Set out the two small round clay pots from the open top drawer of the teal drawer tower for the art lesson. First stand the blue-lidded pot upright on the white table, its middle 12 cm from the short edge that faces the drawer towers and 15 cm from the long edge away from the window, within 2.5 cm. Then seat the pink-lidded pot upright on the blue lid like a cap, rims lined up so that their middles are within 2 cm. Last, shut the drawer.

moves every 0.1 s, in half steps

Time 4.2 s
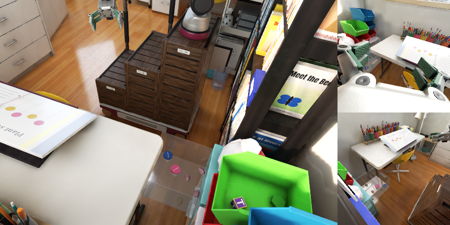C547 R440624496509526404401516496112

R500498503500500500460
R510502501505492512460
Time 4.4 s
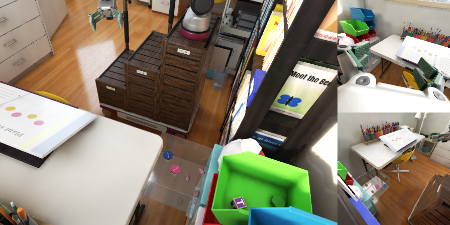C547 R440624496509527404401516495112

R527510497515478532460
R542518489523464552500
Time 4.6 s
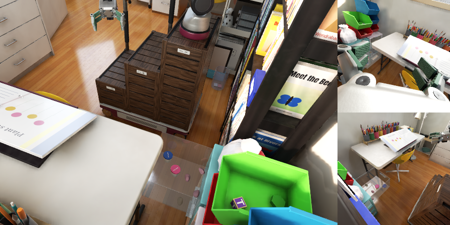C547 R444625496513534407401502487110

R552526487528452565500
R553530483528442571460
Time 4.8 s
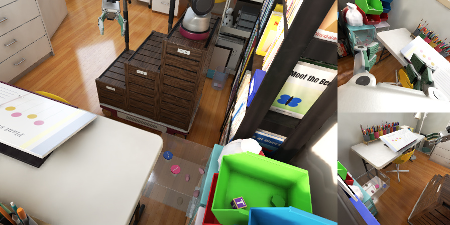C547 R449628494520546414407481468071

R552534477526436571500
R549536466524432567500
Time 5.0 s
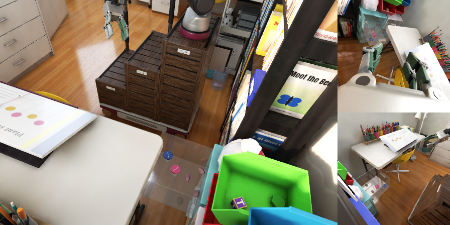C547 R454632491526559423424463446064

R545540455522428562500
R549538442522426557500
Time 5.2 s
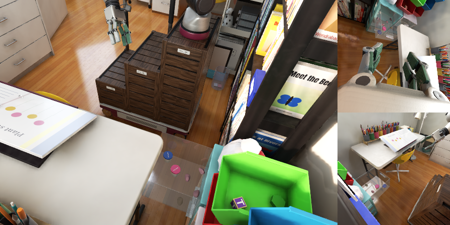C547 R459637486530570435450454427064

R560534430521426551500
R572522428516430546500
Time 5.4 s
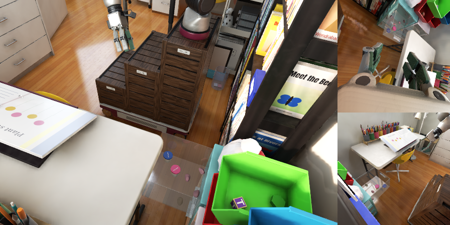C547 R465640478532580449479453414064

R584510430510436541500
R587502432503442532500
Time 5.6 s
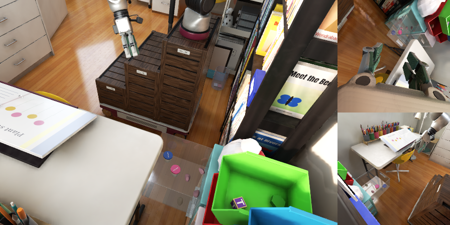C547 R474641471531585458506455411064

R583500427499442528500
R575514422493436526500
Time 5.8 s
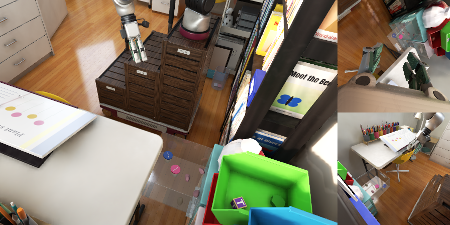C547 R483642463531588464528456415064

R564532418487428523500
R553554422483422522500
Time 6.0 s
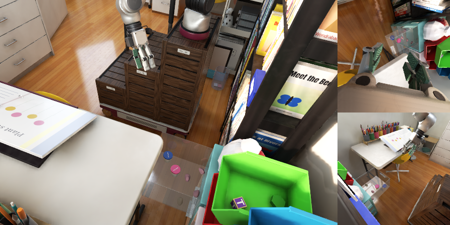C547 R489646454533589469553455428064

R544568427480418522500
R540578431480416522500
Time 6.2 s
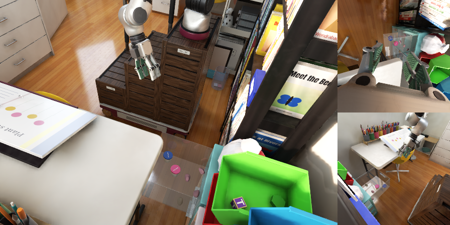C547 R494654447534590473575457450064

R539582435481416521500
R540582439484412524500
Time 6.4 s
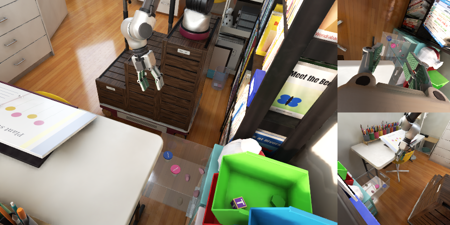C547 R498662440535591478589461478064

R543580442487410523500
R549574445487408523500
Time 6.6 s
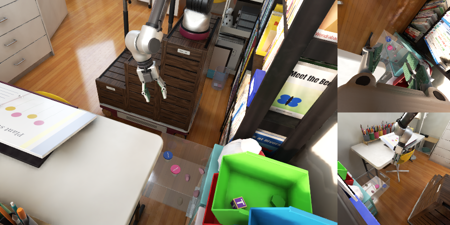C547 R503671434533593486594468510064

R553566446489408522500
R559556451490406520500
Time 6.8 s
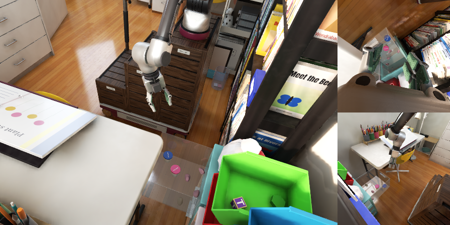C547 R509677428529595493588476542064

R565550456491404519500
R569546462493404517500
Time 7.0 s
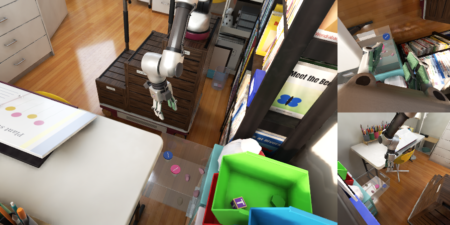C547 R514681425526597498575481563064

R572544465494406516500
R569546465495406514500
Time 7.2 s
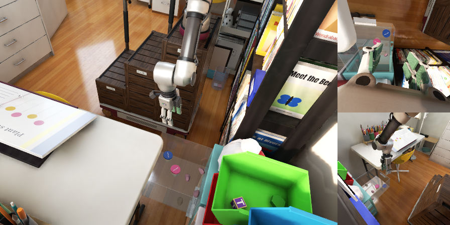C547 R523687420518598505543487589064

R561552461494404513500
R551560454498404511500
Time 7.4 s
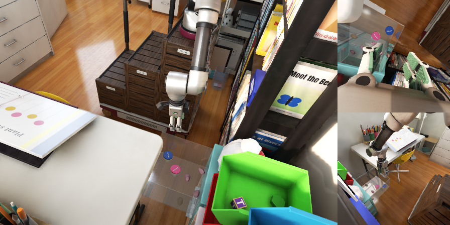C547 R529693416511599509511490599064

R542568449501404511500
R531580447504404511500
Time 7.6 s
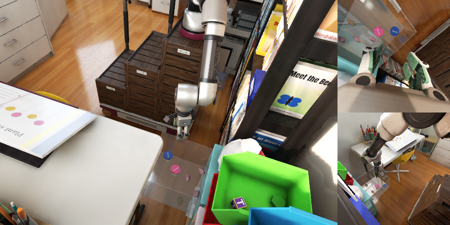C547 R533701410504599513477488597064

R521590452506404511500
R509600465509410508500
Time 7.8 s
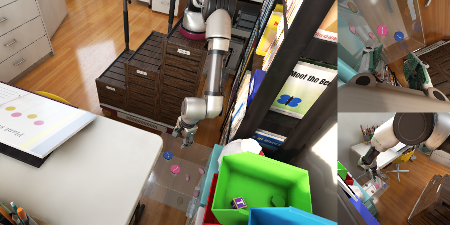C547 R535711405495599516447483583064

R496606480512416505500
R484608500514426499500
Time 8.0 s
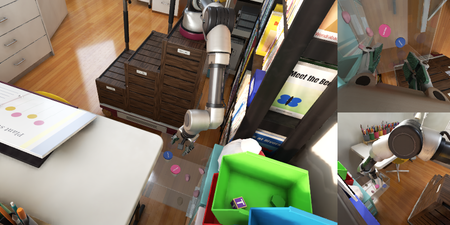C547 R535722404489597519425479563064

R478606515515434495500
R475594526514448494500
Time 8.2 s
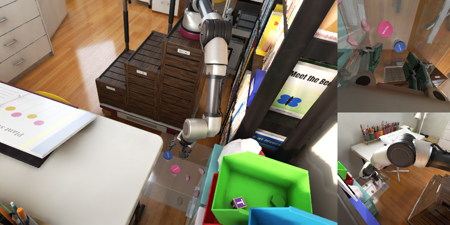C547 R533733406486596523413477543064

R472574529511464494500
R477544523507480495500
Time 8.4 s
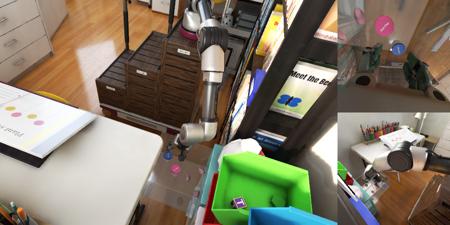C547 R530740408485596525408478533064

R487518512
hold
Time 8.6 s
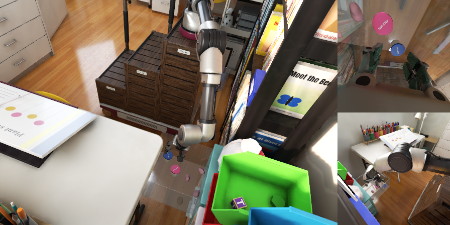C547 R530742409486596525407478531064

hold
hold
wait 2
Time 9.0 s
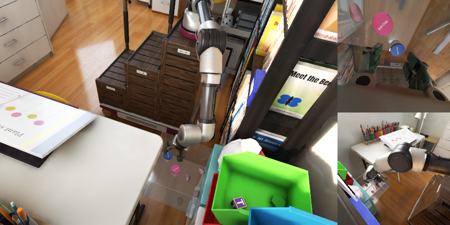C547 R529742409486596525408478531064

R500494503
R499492504
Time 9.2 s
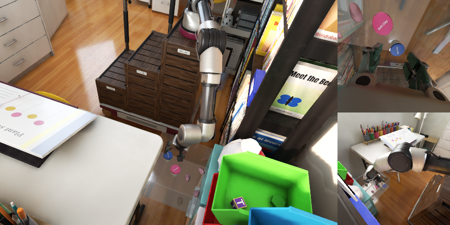C547 R529741409486596525408478531064

hold
hold
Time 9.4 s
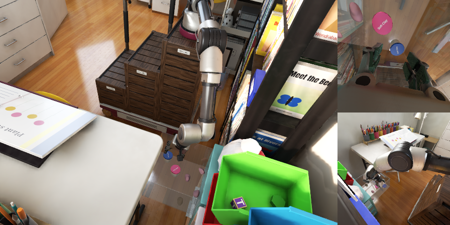C547 R529741409486596525408478531064

hold
R491514510501498499500
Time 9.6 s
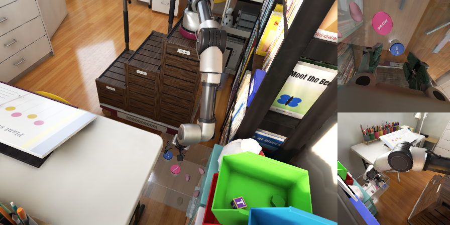C547 R529741409486596525408478531064

R483534519
R476550524503500497500
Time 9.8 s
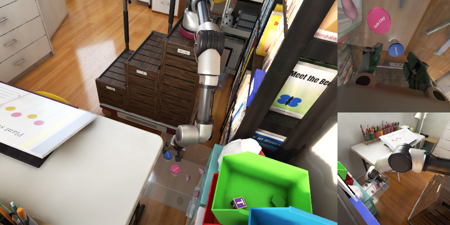C547 R527746412486596526407478530064

R476554521501502496500
R480554517
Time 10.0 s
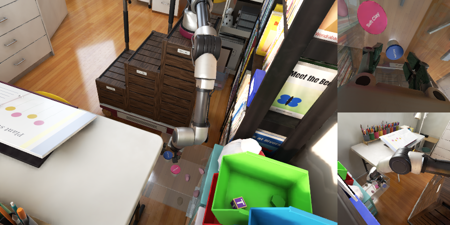C547 R525752414488596527407480531064

R487550512
R492540509
